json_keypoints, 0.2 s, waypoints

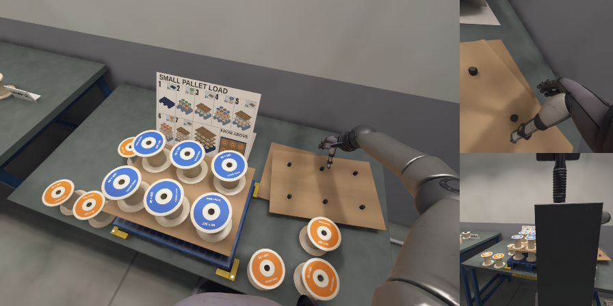R 590 -325 96, -22 9 -97, 98 1 -22, 81, tips 12 -13 102, 18 92 103, 4 92 104, -10 92 101. Base. Camera 123 3 757, 57 4 -82, 7 -100 0
{"arm": {"points": [615.7, -335.5, 212.9, 540.7, -325.8, 107.0, 639.0, -324.5, 85.4], "thumb": [12.4, -13.1, 102.3], "index": [17.6, 91.5, 102.9], "middle": [3.6, 91.7, 104.3], "ring": [-10.5, 91.8, 101.3]}, "base": [0.0, 0.0, 0.000]}

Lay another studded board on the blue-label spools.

{"arm": {"points": [616.4, -335.2, 212.1, 541.3, -325.3, 106.4, 639.5, -324.3, 84.5], "thumb": [12.4, -13.1, 102.6], "index": [17.6, 91.6, 102.8], "middle": [3.6, 91.4, 104.7], "ring": [-10.4, 91.7, 101.2]}, "base": [0.0, 0.1, 0.000]}
